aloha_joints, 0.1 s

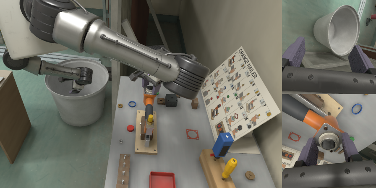R joints 71 43 -106 113 64 -70 62, 411 -180 208, 0 0 -100, -26 97 0, 52. L joints -23 -4 -14 91 -44 -97 2, 161 236 -11, -25 65 -72, 38 75 54, 94. Torso joints 535. Base. Camera -57 -832 891, 40 62 -67, 87 -48 8
[-0.405, -0.065, -0.239, 1.587, -0.766, -1.690, 0.028, 1.00, 1.232, 0.746, -1.852, 1.969, 1.118, -1.217, 1.077, 0.56, 0.535, 0.000, 0.000, 0.000]

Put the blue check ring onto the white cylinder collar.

[-0.404, -0.065, -0.239, 1.586, -0.766, -1.690, 0.028, 1.00, 1.240, 0.748, -1.844, 1.982, 1.127, -1.230, 1.090, 0.78, 0.535, 0.000, 0.000, 0.000]
